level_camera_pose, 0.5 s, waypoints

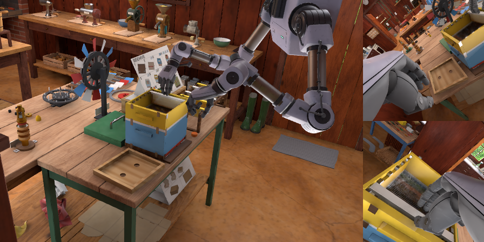R -19 686 1659, -4 100 -8, -44 -9 -89, 19, tips 15 31 124, 22 65 125, 5 65 125, -12 43 56, -28 40 50. L 109 554 1156, -9 100 5, 89 10 -45, 23, tips 15 -28 125, 22 -66 125, 5 -65 125, -11 -40 66, -27 -38 60. Base. Camera 962, 4 46 89, 100 -8 0
R495672665496600492456491411019t500500500i500500500m500500500r500500500l500500500 L527638539491600505589510455023t500500500i500500500m500500500r500500500l500500500 B500500500

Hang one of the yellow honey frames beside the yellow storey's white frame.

R501668674496600492456491411022t500498500m500501500r500499505l500498503
